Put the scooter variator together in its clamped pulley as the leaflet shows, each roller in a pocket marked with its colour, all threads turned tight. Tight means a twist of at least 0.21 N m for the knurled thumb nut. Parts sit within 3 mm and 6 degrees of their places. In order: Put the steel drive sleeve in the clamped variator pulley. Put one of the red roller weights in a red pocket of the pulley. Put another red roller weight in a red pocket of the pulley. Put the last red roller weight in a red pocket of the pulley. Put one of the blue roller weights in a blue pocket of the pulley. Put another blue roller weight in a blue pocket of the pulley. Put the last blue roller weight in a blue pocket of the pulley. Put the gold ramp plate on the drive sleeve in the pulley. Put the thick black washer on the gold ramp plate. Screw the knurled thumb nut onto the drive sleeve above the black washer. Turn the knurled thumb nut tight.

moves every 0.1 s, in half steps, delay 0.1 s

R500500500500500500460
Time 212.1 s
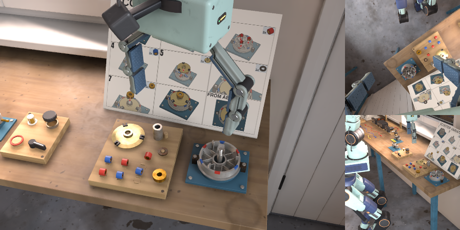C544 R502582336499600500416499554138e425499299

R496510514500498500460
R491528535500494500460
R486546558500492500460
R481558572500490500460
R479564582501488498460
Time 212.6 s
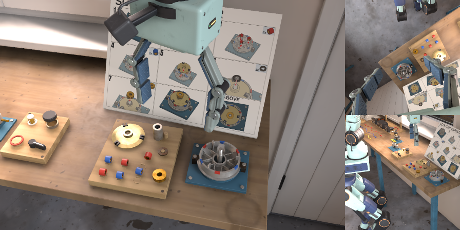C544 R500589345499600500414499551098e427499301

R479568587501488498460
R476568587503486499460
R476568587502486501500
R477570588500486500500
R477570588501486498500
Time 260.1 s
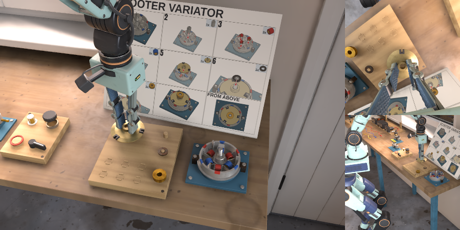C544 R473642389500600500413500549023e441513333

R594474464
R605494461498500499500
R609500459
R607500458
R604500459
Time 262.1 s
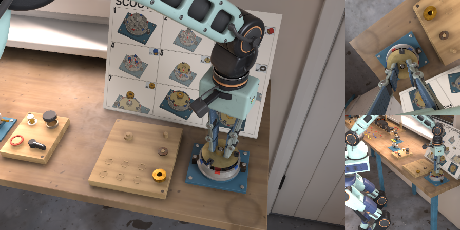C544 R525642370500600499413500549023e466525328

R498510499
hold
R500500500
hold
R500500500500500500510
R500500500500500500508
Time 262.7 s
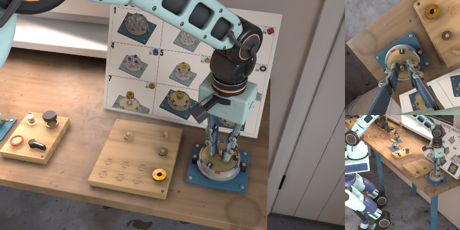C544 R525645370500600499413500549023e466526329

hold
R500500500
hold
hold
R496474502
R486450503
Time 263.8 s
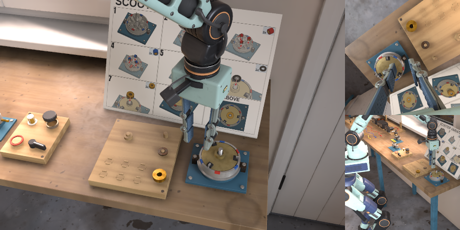C544 R510637373500600499413501549034e456517327

R425524515
R455530511
R479532506
R494520501
hold
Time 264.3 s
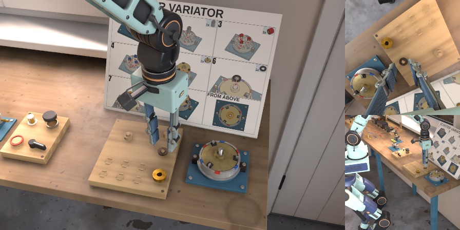C544 R494644376500600499413501549034e450515330

hold
hold
R500514500
R500528500
R500530500
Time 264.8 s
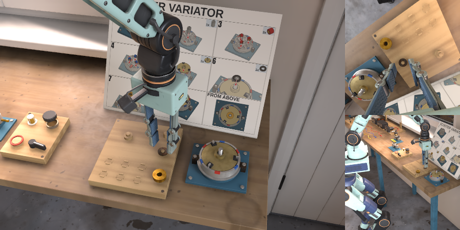C544 R493646376500600499413500549034e451516330

R499522502
R497512501
hold
hold
R501500498503498499485
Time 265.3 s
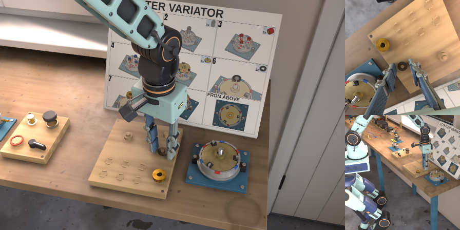C544 R493651376500600499413500549034e452518333

hold
R500500500500500500500
hold
R500494500
R501470498
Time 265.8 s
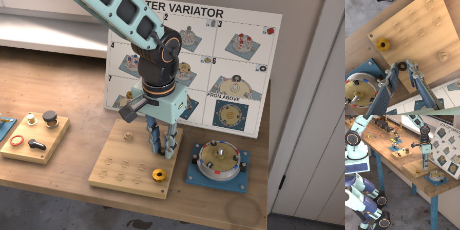C544 R493651376500600499413500549023e452518332

R506444499
R530432494
R561436488
R589460482
R604486478
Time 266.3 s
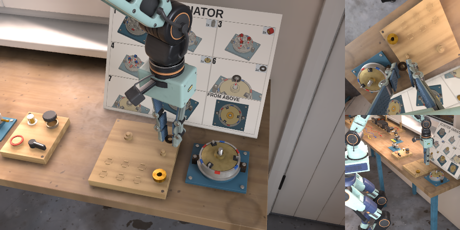C544 R500637375500600500413500549023e450514327

R603502479
R587508481
R562514486
R537518491
R517514497
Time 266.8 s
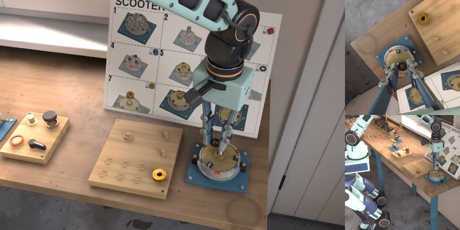C544 R523637370499600499413499549023e463522327

hold
hold
hold
R498510499
R498522499
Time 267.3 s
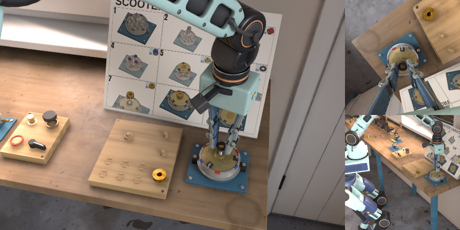C544 R525639370500600500413500549023e464523327

R500524500
R500520500
hold
R500504500
hold
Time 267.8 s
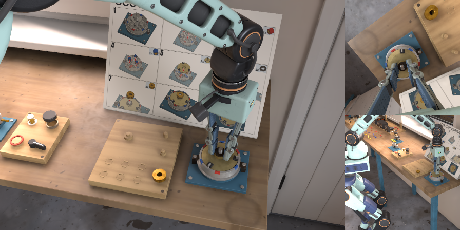C544 R525643370500600500413500549023e466525328

hold
R500500500500500500510
R500500500500500500508
hold
hold
hold
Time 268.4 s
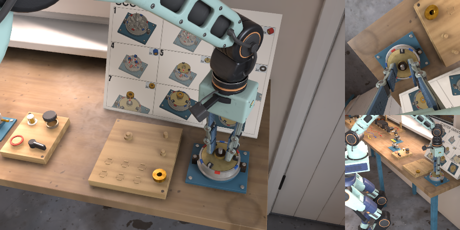C544 R525643370500600499413500549031e466525328

hold
R497480501500492500509
R489460498500480500500
R466462490500464500500
R438478481500448500500
R420494476500436500500
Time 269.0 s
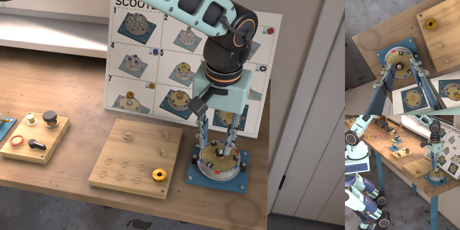C544 R520637368500600500405500530040e463521325

R414504474499430502500
R416510475499426502500
R420512476499426502500
R430516480499428502500
R446520483500432500500
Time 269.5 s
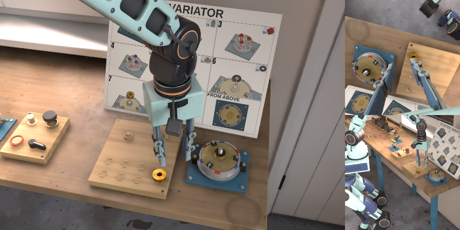C544 R496640361500600500409500458040e452510315

R468524491500440500500
R485524497499450502500
R496516499499470502500
hold
R500500500
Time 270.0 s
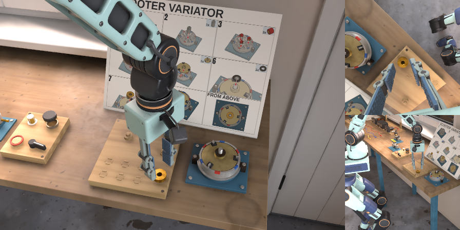C544 R492644359500600499431500428040e454510314

hold
hold
hold
R498516499
R498530499
R500532500
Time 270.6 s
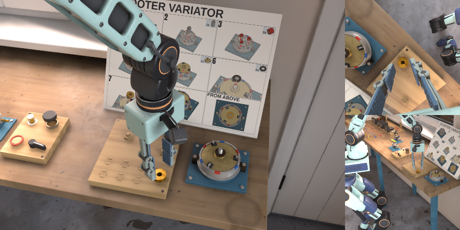C544 R492645359500600499430499428040e454511314

R500524500
R499514497
hold
hold
hold
